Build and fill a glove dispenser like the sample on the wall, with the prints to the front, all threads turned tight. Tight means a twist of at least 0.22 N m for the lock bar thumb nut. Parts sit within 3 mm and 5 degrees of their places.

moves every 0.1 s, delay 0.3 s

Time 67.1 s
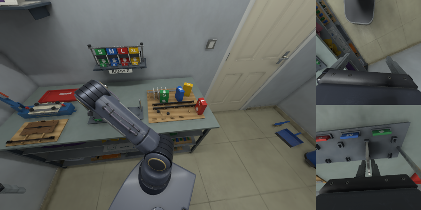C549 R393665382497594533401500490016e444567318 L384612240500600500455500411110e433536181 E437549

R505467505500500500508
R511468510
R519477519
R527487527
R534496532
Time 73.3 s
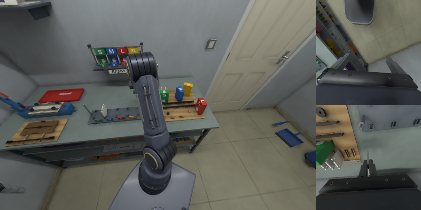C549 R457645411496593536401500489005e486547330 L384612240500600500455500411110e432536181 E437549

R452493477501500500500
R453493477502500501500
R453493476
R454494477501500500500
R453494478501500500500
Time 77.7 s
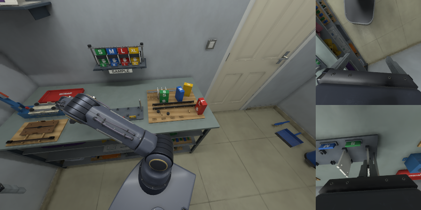C549 R371663371495591540401499489005e435575311 L384612240500600500455500411110e433536181 E437549

R501504501497500499500
R501503501
R501501501
hold
hold
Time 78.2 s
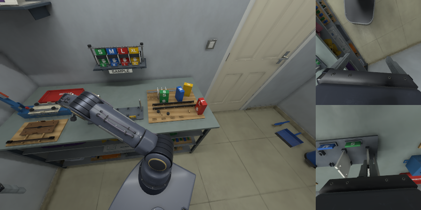C549 R371665372496594533401500489005e435578315 L384612240500600500455500411110e433536181 E437549

R501501500500500500511
hold
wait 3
R501498500
R501495500
R501490500
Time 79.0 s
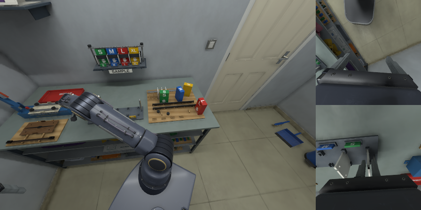C549 R371666372496594534401500489016e435578315 L384612240500600500455500411110e433536181 E437549

R501481499
R502471500
R506466502500500500508
R513467506
R524475510
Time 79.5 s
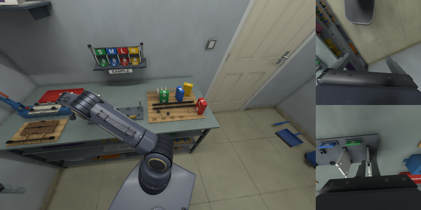C549 R371660372496594534401500489016e437575314 L384612239500600500455500411110e433536181 E437549

R533487515
R540495519
R545500522
R547501522
R548502522
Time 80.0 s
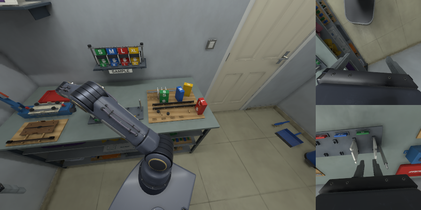C549 R382647378496594534401500489024e447563317 L384612240500600500455500411110e433536181 E437549

R546502521
R546502521
R546501521
R547502522
R547502522
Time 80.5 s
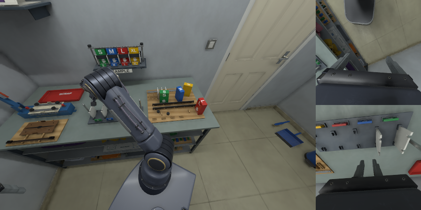C549 R407648390496594534401500489024e460554323 L384612240500600500455500411110e433536181 E437549

R547502522
R546501521
R546501521
R547502522
R546502522
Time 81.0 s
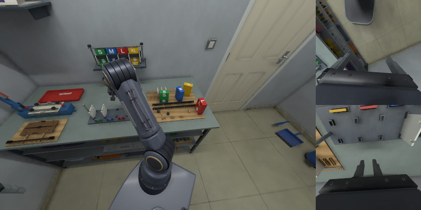C549 R433650402496594534401500489024e473551329 L384612240500600500455500411110e433536181 E437549

R546502521
R547501521501501500500
R547501522
R546502521
R546502521
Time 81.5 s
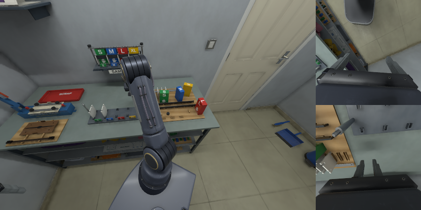C549 R458652414496594534401500489024e486551336 L384612240500600500455500411110e433536181 E437549

R547501522
R546501521
R544502520
R541504518
R532505514
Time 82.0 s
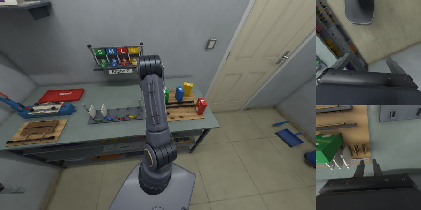C549 R483653427496594534401500489024e496555343 L384612240500600500455500411110e432536181 E437549

R522505510
R513504505
R505502501
R502500499
hold
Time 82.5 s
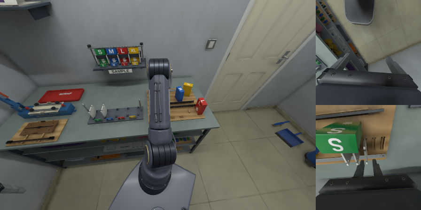C549 R500656435496594534401500489024e503560348 L383612240500600500455500411110e432536181 E437549

hold
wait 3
R499499498
hold
R500498498
hold
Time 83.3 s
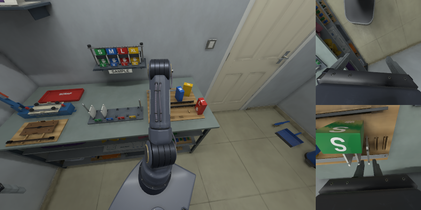C549 R501656435496594534401500489024e503560348 L383612240500600500455500411110e432536181 E437549

hold
R500502499
R501506499
R501512499
R501516499
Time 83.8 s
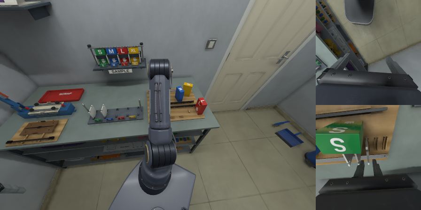C549 R501657435496594534401500489024e503560348 L383612240500600500455500411110e432536181 E437549

R501517499
R500515499500500500476
R500510499
R500505499
hold
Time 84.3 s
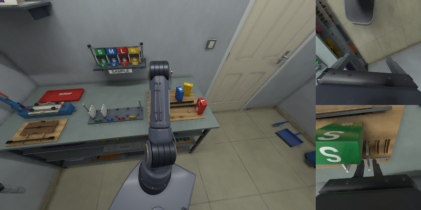C549 R501665435497594534401500489024e503564352 L383612240500600500455500411110e432536181 E437549

hold
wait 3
R501494499
R500486499
R498476499
R495469498
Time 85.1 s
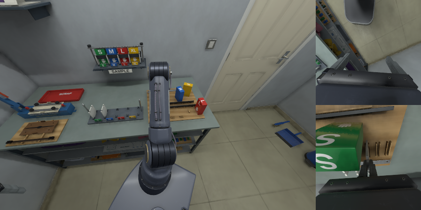C549 R501667435497594534401500489005e503565352 L383612240500600500455500411110e432536181 E437549

R486470496
R476475495
R464486492501500500500
R455495490
R451499487502500500500
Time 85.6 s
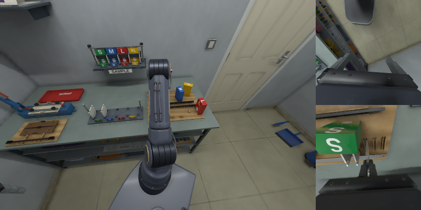C549 R496654435496594534401500489005e500558346 L383612239500600500455500411110e432536181 E437549

R452501485
R452502483501500501500
R452502480501500501500
R454501478502500500500
R454501474
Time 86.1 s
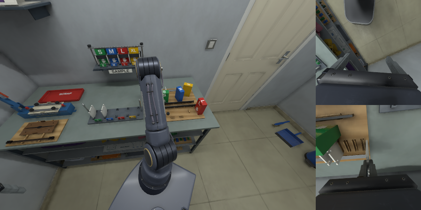C549 R471652429496593536401500490005e488556342 L384612240500600500455500411110e432536181 E437549

R455501472501499500500
R458501471
R460502468501500501500
R461502466502500501500
R463501465502500500500
